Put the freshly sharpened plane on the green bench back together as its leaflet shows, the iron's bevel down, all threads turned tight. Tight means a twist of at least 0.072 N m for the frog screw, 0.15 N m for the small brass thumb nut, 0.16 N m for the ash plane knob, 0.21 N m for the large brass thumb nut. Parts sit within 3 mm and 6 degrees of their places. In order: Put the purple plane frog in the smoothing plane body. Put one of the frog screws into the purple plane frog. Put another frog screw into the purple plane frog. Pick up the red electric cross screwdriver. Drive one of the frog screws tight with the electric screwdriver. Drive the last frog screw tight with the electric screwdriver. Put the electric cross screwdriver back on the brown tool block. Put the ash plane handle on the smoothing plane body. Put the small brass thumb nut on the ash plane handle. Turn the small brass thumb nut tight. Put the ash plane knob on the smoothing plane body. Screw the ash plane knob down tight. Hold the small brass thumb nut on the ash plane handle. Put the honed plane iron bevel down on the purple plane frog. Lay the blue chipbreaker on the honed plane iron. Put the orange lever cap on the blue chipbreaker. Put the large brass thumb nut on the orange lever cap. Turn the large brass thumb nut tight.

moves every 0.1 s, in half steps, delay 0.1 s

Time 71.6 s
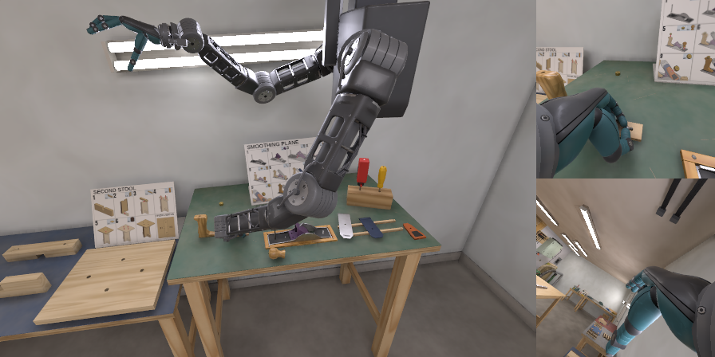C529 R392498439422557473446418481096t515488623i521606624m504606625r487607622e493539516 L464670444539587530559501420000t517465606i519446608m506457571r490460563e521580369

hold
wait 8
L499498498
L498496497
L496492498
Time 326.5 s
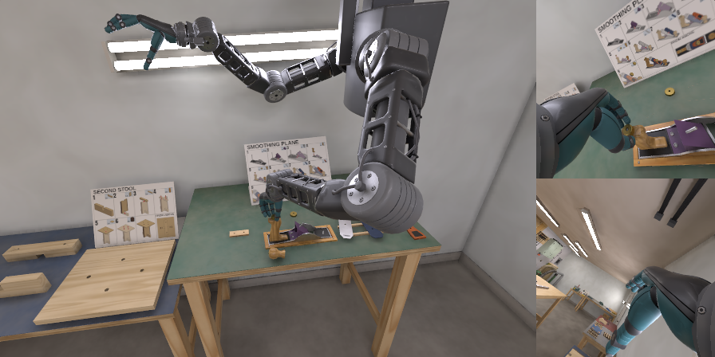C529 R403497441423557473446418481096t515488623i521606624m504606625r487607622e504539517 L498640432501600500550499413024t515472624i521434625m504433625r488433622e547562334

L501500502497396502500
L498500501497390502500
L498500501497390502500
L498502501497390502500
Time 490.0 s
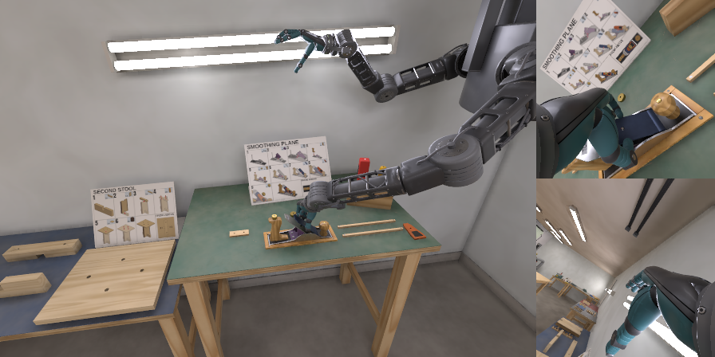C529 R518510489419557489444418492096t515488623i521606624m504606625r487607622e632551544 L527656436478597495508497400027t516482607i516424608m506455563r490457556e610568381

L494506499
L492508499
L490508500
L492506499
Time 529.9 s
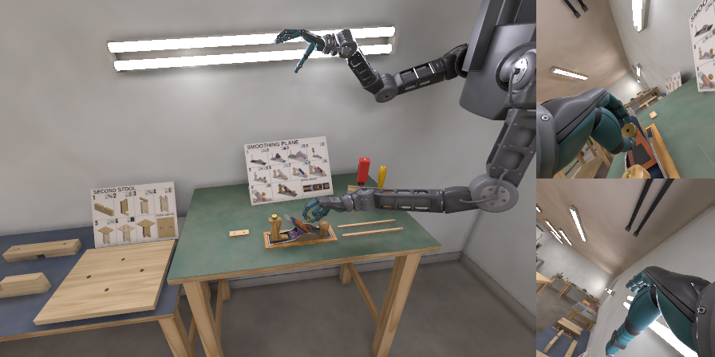C529 R518510490419557489444418492096t515488623i521606624m504606625r487607622e632551544 L533650439431572493572569507024t515475625i524436625m506436625r490458556e658603398

hold
hold
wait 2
L496500498
L492500496
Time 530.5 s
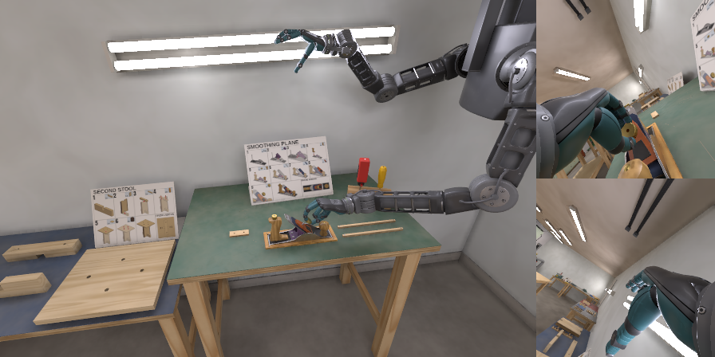C529 R518510489419557489444418492096t515488623i521606624m504606625r487607622e632551544 L533651438430571493571570508024t515475625i524436625m506436625r490458556e657603397

L489502496498500501500
L489502496
L492502499
L493502498
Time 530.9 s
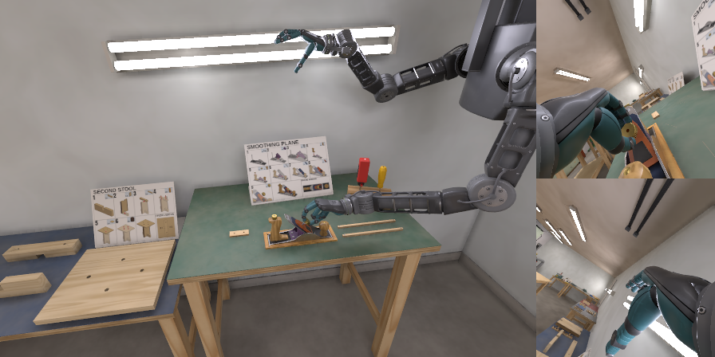C529 R518510489419557489444418492096t515488623i521606624m504606625r487607622e632551544 L531651437430571492570571507024t515475625i524436625m506436625r490458556e656603398

hold
L496500498
L496500498
L496500498
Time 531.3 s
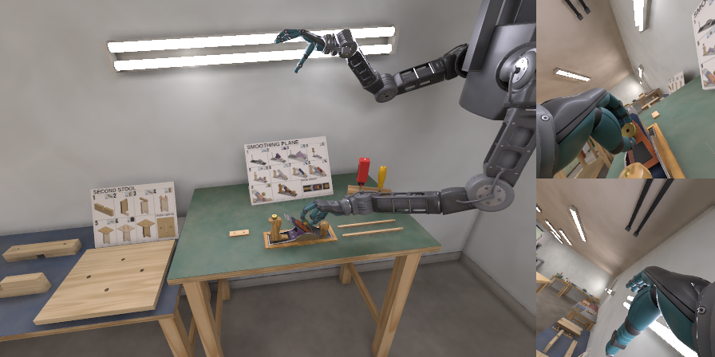C529 R518510489419557489444418492096t515488623i521606624m504606625r487607622e632551544 L530651437430571492570571507024t515475625i524436625m506436625r490458556e655603398

L497504500
L497506500
L497504500
hold
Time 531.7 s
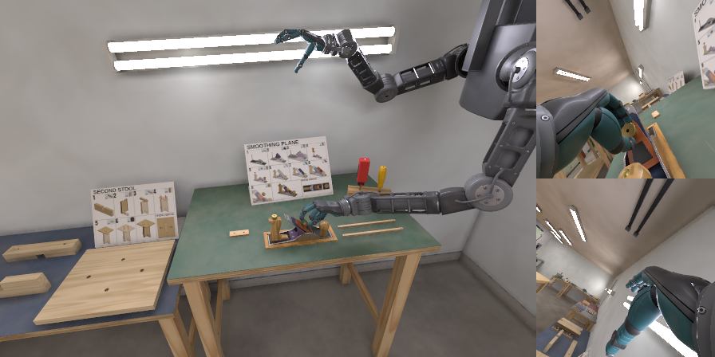C529 R518510489419557489444418492096t515488623i521606624m504606625r487607622e632551544 L529652437430571492570571507024t515475625i524436625m506436625r490458556e654603398

hold
L498502501
L497502500
L497502500
L497502500
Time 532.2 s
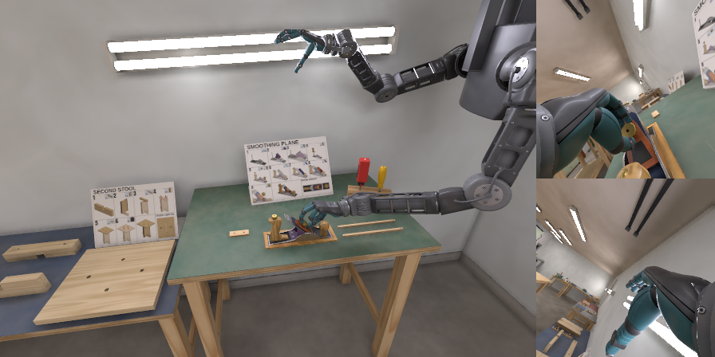C529 R518510489419557489444418492096t515488623i521606624m504606625r487607622e632551544 L529652437430571492570571507024t515475625i524436625m506436625r490458556e653602398

hold
hold
L500502500
L501502502493506500500t502483496i499508498m499507497r500499500
L501502502466532495500t502484496
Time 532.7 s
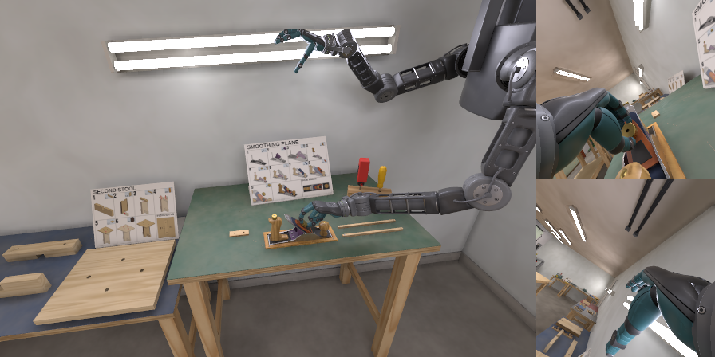C529 R518510489419557489444418492096t515488623i521606624m504606625r487607622e632551544 L529653436429570492570571507024t515475625i524436625m506436625r490457556e653602398

L500500503438562491500t502485496i499507498m500506498
L500500500428574491500t502486497
L501500502431570492500
L501500504440562493500t501487497
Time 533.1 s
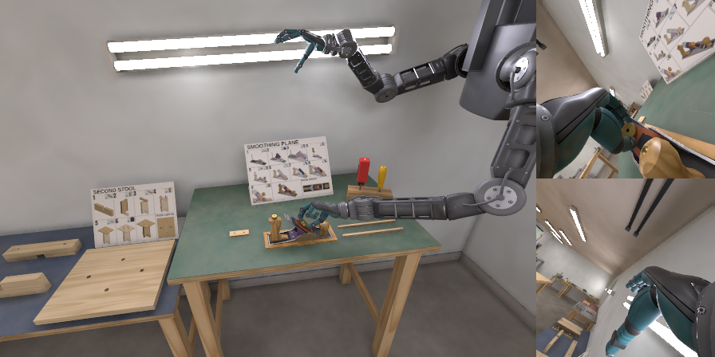C529 R518510489419557489444418492096t515488623i521606624m504606625r487607622e632551544 L528653436429570491565559453024t516475625i524435625m506436625r490457556e651599386

L501500504447556493500
L501500504454550492500
L502500503457546493500i499506499
L504502502460542493500m500505498
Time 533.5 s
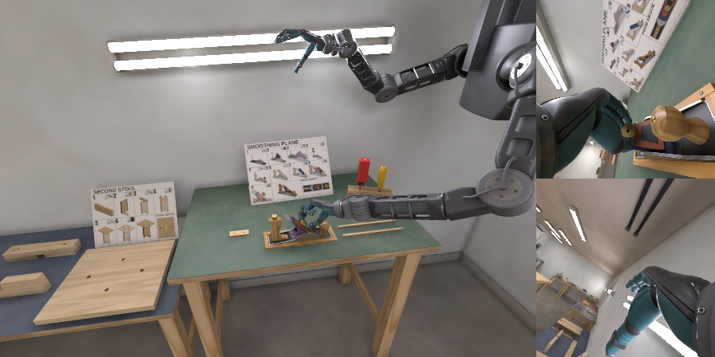C529 R518510489419557489444418492096t515488623i521606624m504606625r487607622e632551544 L528652437429570492541532415025t515476625i523436625m506437625r490457556e638586371

L503504500462540493500
L504504499462538493500
L504504499464536492500
L504506499464536492500
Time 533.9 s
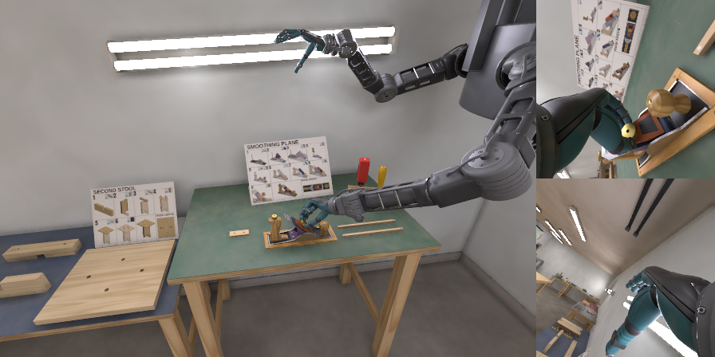C529 R518509489419557489444418492096t515488623i521606624m504606625r487607622e632551544 L528652437429570492516505401025t515476625i523436626m506436625r490457556e620568365

L507506500464536492500
L507506500462536493500
L507508500462536493500
L507508500464536492500
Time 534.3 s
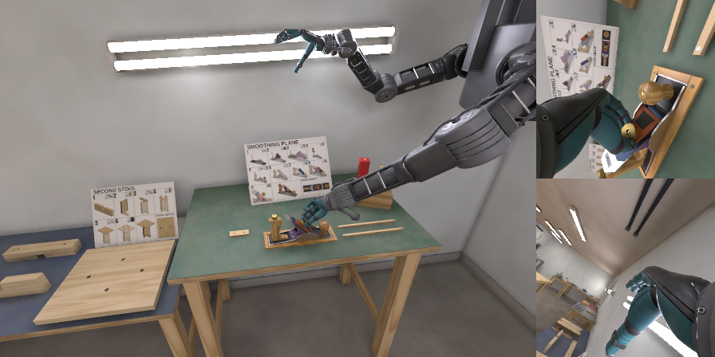C529 R518509489419557489444418492096t515488623i521606624m504606625r487607622e632551544 L528652437429570492491480402025t515476625i523436626m506436625r490457556e606551371

L506506498467534492500
L506506498471530494500
L506506498472526496500
L507506500474526495500e477468555
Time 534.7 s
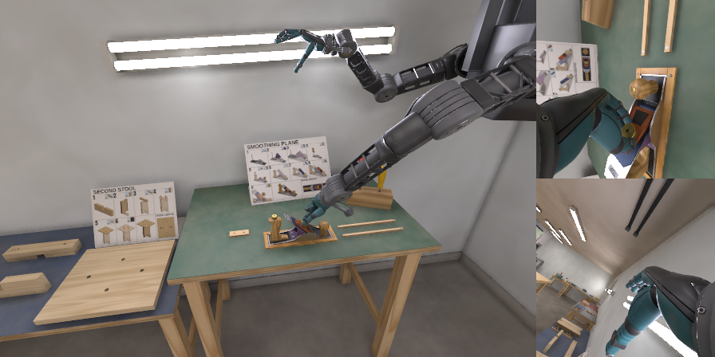C529 R518509490419557489444418492096t515488623i521606624m504606625r487607622e632551544 L528652437429570493469460414025t514476625i523436626m506436625r490457556e596538383

L507506500474526495500e484482542
L507506500474526495500e490494530
L507506500464536495500e489498536
L508506501444556492500e489500551
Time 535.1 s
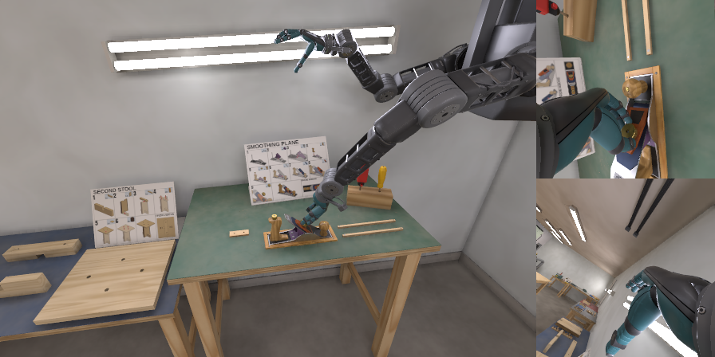C529 R518509489419557489444418492096t515488623i521606624m504606625r487607622e632551544 L528652437429570493454446430025t514476625i523436626m506436625r490457556e593533391

L508508501426574488500e492516559
L507508500418582487500e496534561
L507506500416584488500e500546560
L507506500417586490500e505554556
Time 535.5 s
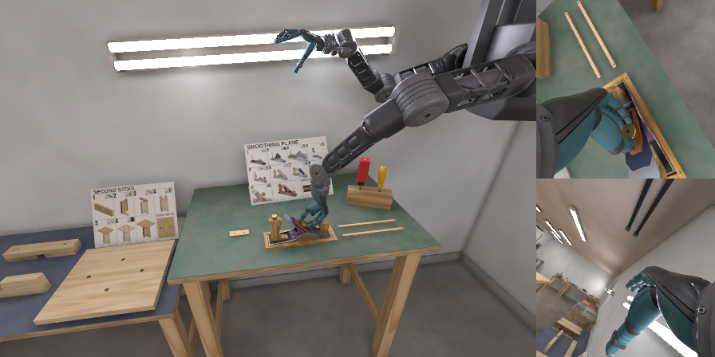C529 R518509489419557489444418492096t515488623i521606624m504606625r487607622e632551544 L528652437429570492430429494025t515477625i523437626m506437625r490457556e591536401

L507508500419586489500e511560552
L507508500418584487500e518568547
L507508500416584488500t499485497i500505498m500503499e521570542
L506508498417584490500e524568529
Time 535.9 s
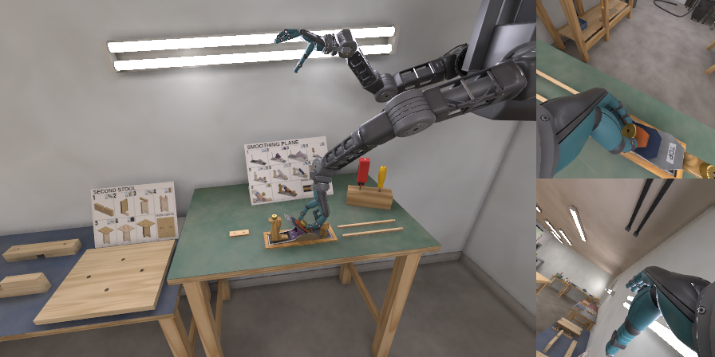C529 R518509489419557489444418492096t515488623i521606624m504606625r487607622e632551544 L528652437430571492445453568025t517477625i523436626m506438625r490457556e593547411

L506508498419584489500e524560519
L508508497419584489500e518544517
L508510497430570490500
L506510498461540494500
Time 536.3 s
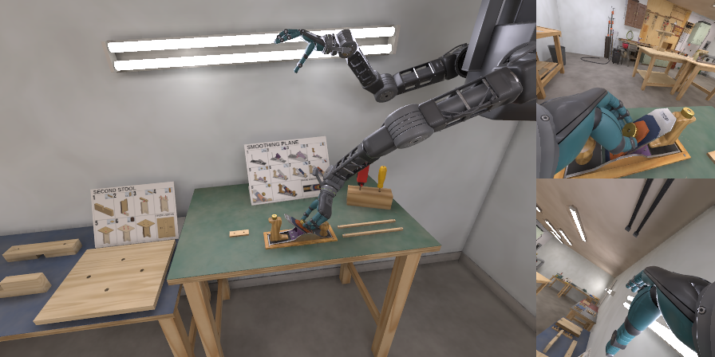C529 R518509490419557489444418492096t515488623i521606624m504606625r487607622e632551544 L528652437429570492494505600025t517476625i524436625m506437625r490457556e597557416

hold
Lt497487497i498507498
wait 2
L509508498t498493498i500504499m500502499
Lt500499500i500501500m500501500
L508506501502498499500t500502500i500498500m500498500
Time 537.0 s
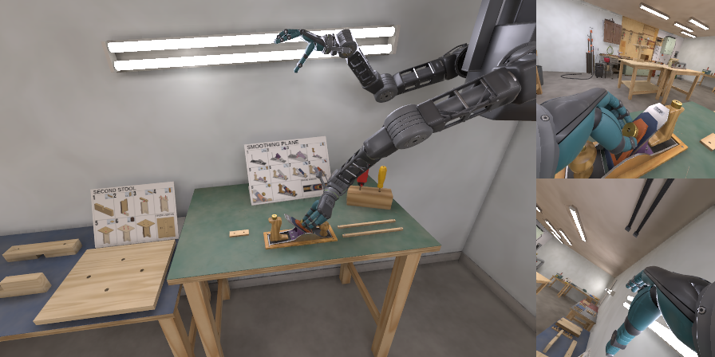C529 R518509490419557489444418492096t515488623i521606624m504606625r487607622e632551544 L528652437429570492505516599025t517476625i525435625m506437625r490457556e597558417

L508504501509492498500t500504500i500496500m500496500
L507502502534466502500i500496500m500495500
L502500503562436506500t500502500
L498500504577420509500t499499500i500498500m500497500r500501503
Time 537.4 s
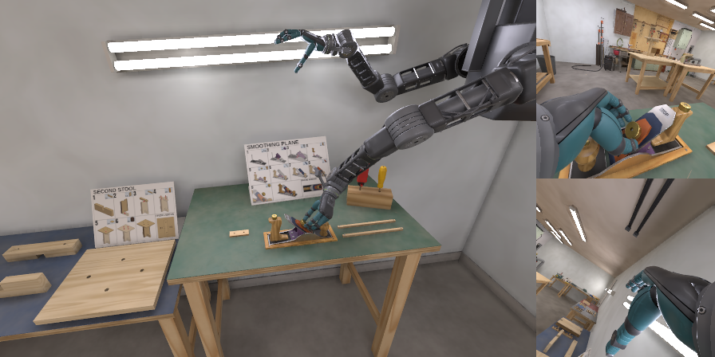C529 R518510489419557489444418492096t515488623i521606624m504606625r487607622e632551544 L529652437430571492490501599033t517480625i525430626m506432625r490457556e597557416

L498500504581416511500i499499500m500497500r500502506
L498498501581416511500t498498500m500498500r500503507
L497496502581416511500r500501505
L497496500581418511500r500501503
